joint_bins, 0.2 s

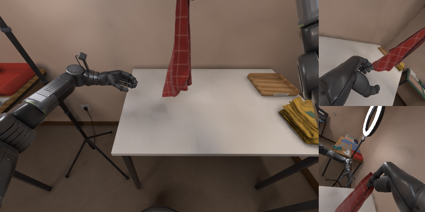R joints 105 21 -41 54 99 -85 -24, 582 -84 1295, 12 40 -91, 38 83 42, 0, tips 9 59 117, 20 37 120, 5 67 125, -13 52 122, -27 54 109. L joints 73 35 -66 53 142 -67 -2, 595 129 978, -46 -83 -31, -88 46 6, 50, tips 15 -14 124, 21 -79 125, 4 -79 126, -12 -80 122, -28 -82 109. Torso joints 259. Base. Head 0 42. Camera 112 1 1349, 69 0 -72, 0 -100 0

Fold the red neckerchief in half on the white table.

124 130 131 131 136 124 122 0 128 128 128 128 128 128 128 128 128 128 128 128 128 128 128 127 127 129 127 128 127 126 133 128 128 128 128 128 128 128 128 128 128 128 128 128 128 128 128 128 128 128 128 128
